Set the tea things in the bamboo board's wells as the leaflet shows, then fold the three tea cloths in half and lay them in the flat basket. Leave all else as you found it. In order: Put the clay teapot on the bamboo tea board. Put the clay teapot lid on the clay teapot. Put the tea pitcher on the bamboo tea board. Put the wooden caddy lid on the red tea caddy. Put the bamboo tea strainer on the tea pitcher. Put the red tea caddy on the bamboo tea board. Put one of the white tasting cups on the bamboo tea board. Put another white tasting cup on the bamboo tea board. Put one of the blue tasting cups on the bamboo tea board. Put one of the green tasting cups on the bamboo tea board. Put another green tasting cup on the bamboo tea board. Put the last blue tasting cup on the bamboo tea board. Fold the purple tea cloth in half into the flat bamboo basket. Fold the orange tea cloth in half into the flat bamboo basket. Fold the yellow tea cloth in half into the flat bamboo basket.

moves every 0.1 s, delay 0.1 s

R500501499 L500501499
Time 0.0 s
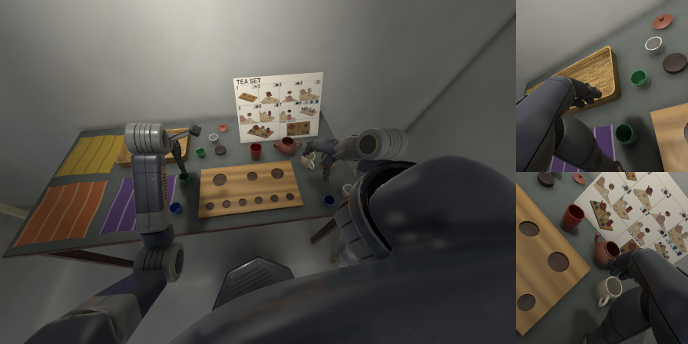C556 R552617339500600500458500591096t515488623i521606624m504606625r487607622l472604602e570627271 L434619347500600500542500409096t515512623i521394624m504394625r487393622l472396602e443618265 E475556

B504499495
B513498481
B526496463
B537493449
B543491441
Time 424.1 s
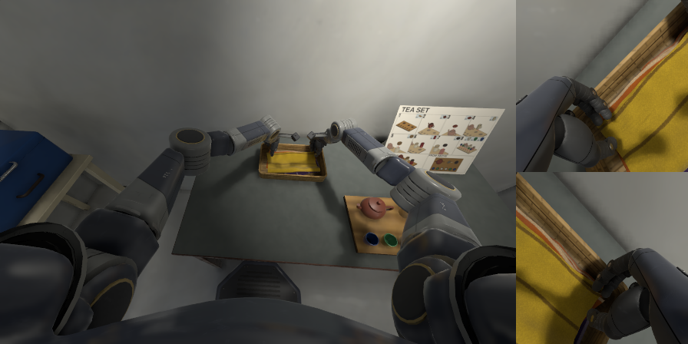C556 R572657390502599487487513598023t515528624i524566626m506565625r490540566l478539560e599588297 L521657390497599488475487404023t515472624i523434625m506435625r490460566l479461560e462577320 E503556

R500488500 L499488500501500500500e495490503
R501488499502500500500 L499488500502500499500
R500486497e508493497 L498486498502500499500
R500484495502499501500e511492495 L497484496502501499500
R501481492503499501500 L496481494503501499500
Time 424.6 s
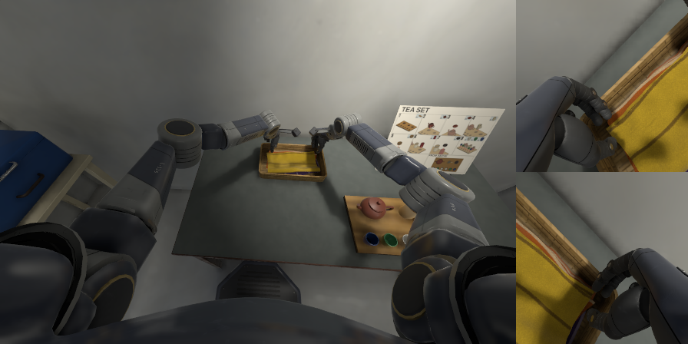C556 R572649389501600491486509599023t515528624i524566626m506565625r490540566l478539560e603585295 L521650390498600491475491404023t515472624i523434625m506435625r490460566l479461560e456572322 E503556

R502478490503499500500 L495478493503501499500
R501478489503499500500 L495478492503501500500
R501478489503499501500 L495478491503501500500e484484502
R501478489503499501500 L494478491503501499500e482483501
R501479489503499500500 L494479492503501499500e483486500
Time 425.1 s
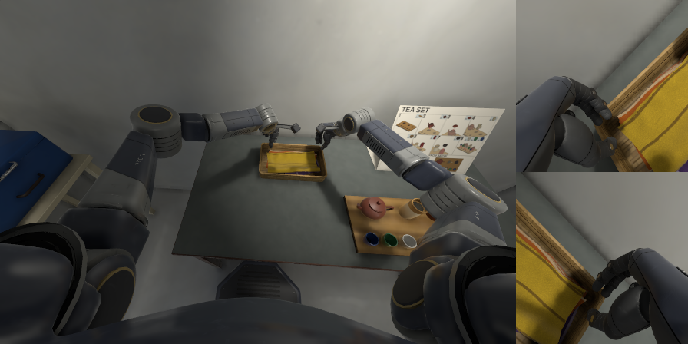C556 R573637384500600497484503599023t515528624i524566626m506565625r490540566l478539560e611582289 L518637387499600498473497404023t515472624i523434625m506435625r490460566l479461560e446563324 E503556

R501483491503499500500 L496483493502501499500e489488500
R501488494502499501500 L497488495501501499500
R500494497 L498495498
R499499498 L500499499
hold
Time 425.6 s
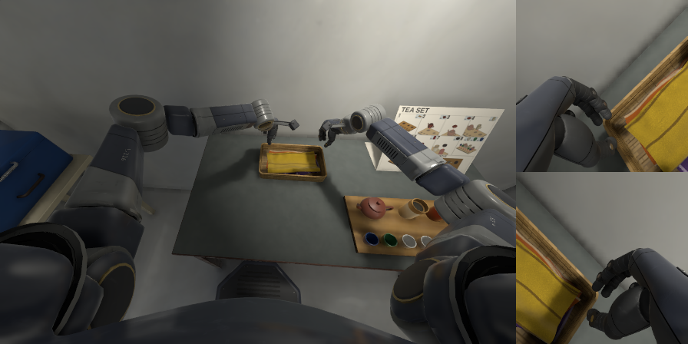C556 R574632382500600500483500599023t515528624i524566626m506565625r490540566l478539560e614581285 L517632385500600500472500404023t515472624i523434625m506435625r490460566l479461560e442560323 E503556

hold
L499500499501500500500
hold
hold
R499500500
hold
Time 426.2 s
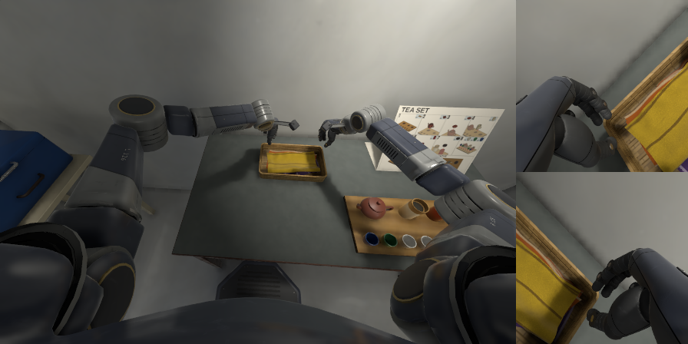C556 R574632381500600500483500599023t515528624i524566626m506565625r490540566l478539560e613581285 L517632385500600500472500404023t515472624i523434625m506435625r490460566l479461560e442560323 E503556

hold
hold
R499498493t500491500i500509500m500509500 L496499495t500508500i500492500m500491500
R498496486501500500500t500483500i500517500m500517500 L492498489501501500500t500517500i500483500m500483500
R497495479502500500500t500476500i500524500m500524500 L486496483t500524500i500476500m500476500
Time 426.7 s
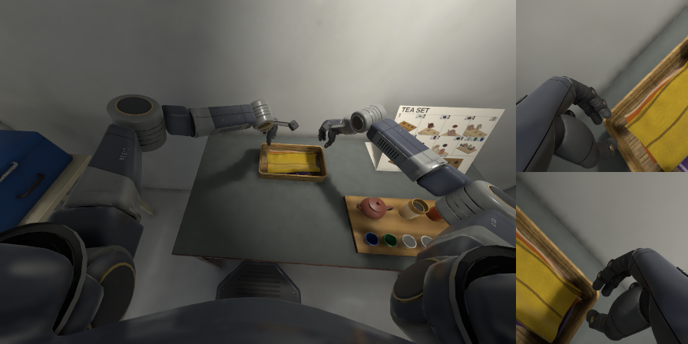C556 R573631379500600500483500599039t515521624i524574626m506574626r490540566l478539560e615582283 L515631383500600501471501404038t515479624i523427626m506427626r490460566l479461560e439559323 E503556

R496493473503500500500t500474500i500526500m500526500e512503479 L481494478501501499500t500527500i500474500m500474500
R495492469503499500500t500478499i500524498m500525499e513502476 L477492474502502499500t501523499i500476498m500475499
R495491468502499501500t500483498i500515498m500516499e512501476 L476492472502502499500t500516498i500485498m500484499
R495491468502499501500 L475492471502502499500
R495492468502499500500 L475492471502502499500e468490486
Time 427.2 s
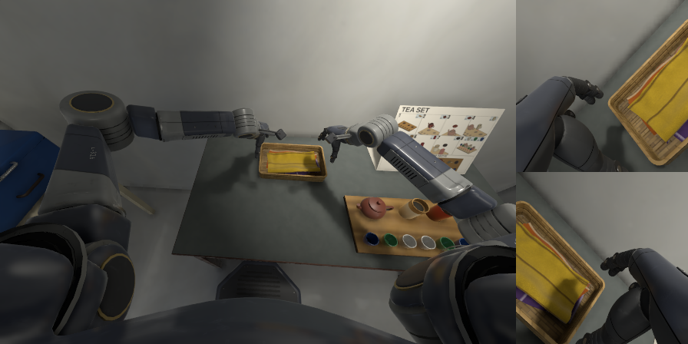C556 R571626364499600506482494598096t515489623i524606624m507606625r490540566l478539560e621583270 L504627370502600505468505405096t515511623i524395624m506395625r490460566l479461560e422555318 E503556

R495491468502500500500t500499500 L475492471502502499500e471489485
R495491468502500501500 L475492471502502500500e470491483
R495492468502499501500 L475493471502501500500e472493482
R495492468502499500500 L475493472502501499500e470492479
R495491468502499500500 L475493472502502499500
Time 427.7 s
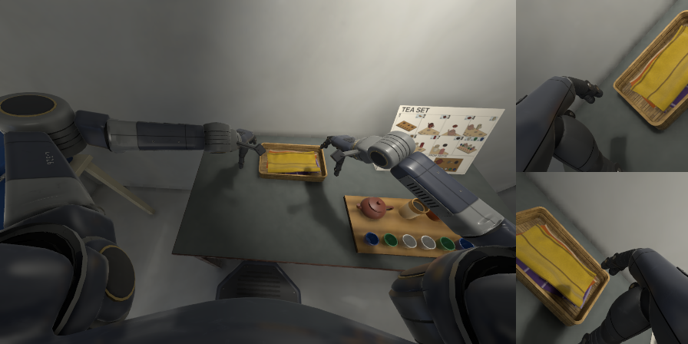C556 R569621347498599511481489598096t515488623i524606624m506606625r490540566l478539560e625585256 L490622355504599509466510407096t515512623i524394624m506394625r490460566l479461560e406550308 E503556

R495491468502499501500 L475492471502502499500
R495492468502500501500 L475492471502502500500
R496492468502500501500 L475492471502502500500
R496492469502499500500 L475492471502502499500e474490465
R496493472502499500500 L476492472502502499500e477489463
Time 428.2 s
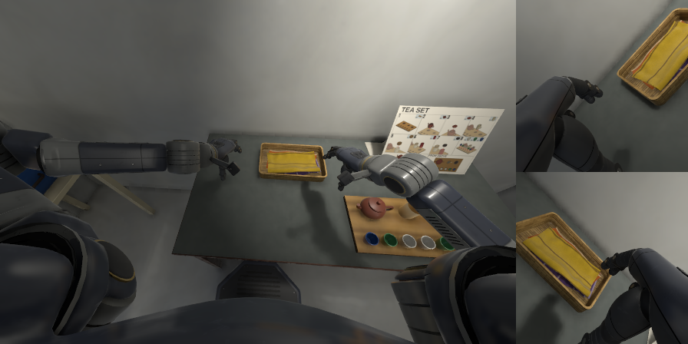C556 R566616330497599515480484597096t515488623i524606624m506606625r490540566l478539560e625587240 L477617340506599514463515408096t515512623i524394624m506394625r490460566l479461560e390547292 E503556

R497495478 L478493475e479489464
R498497486501500500500 L481495478501501500500e484490467
R499499493 L486497484501501499500
L491499489
L496500495
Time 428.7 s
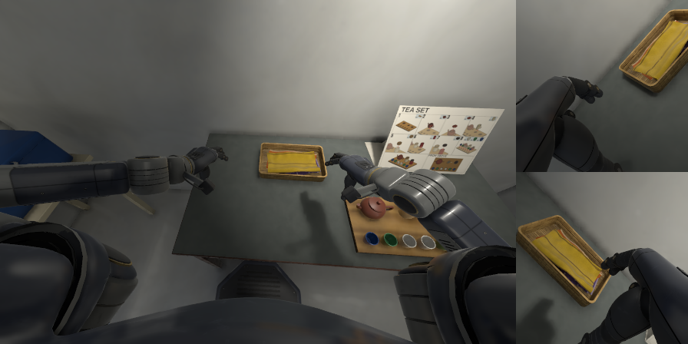C556 R565614323497598517480483596096t515488623i524606624m506606625r490540566l478539560e624587233 L468614330507598516461517410096t515512623i524394624m506394625r490460566l479461560e382543276 E503556

R500501500
hold
hold
L500500499
hold
hold
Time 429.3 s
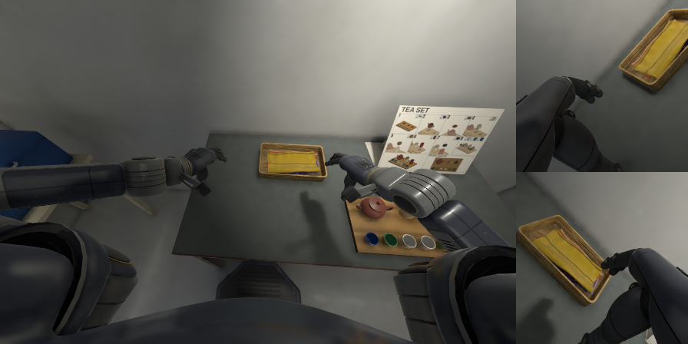C556 R565614323497599517480483597096t515488623i524606624m506606625r490540566l478539560e624587233 L468614329507599516461517410096t515512623i524394624m506394625r490460566l479461560e382542275 E503556

hold
hold
hold
hold
hold
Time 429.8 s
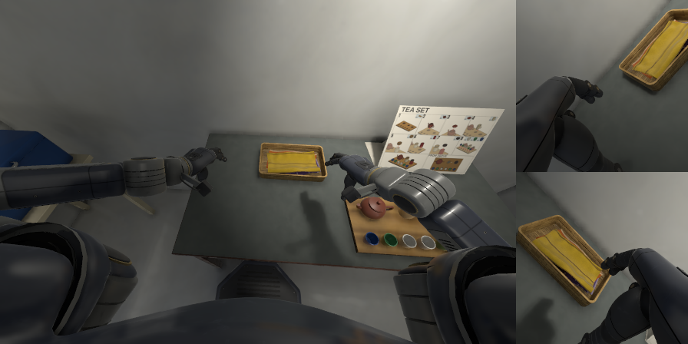C556 R565614323497599517480483597096t515488623i524606624m506606625r490540566l478539560e624587233 L468614329507599516461517409096t515512623i524394624m506394625r490460566l479461560e382542275 E503556

hold
hold
hold
hold
hold
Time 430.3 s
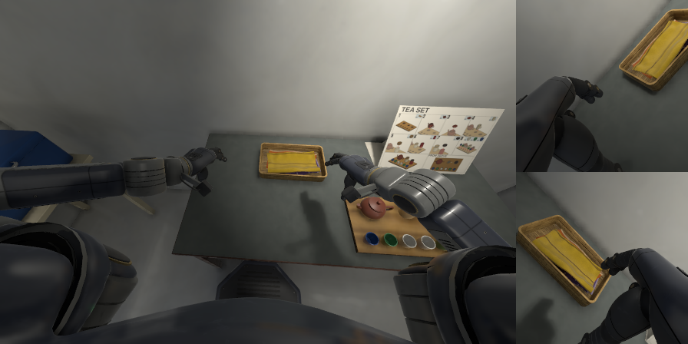C556 R565614323497599517480483597096t515488623i524606624m506606625r490540566l478539560e624587233 L468614329507599516461517409096t515512623i524394624m506394625r490460566l479461560e382542275 E503556

done
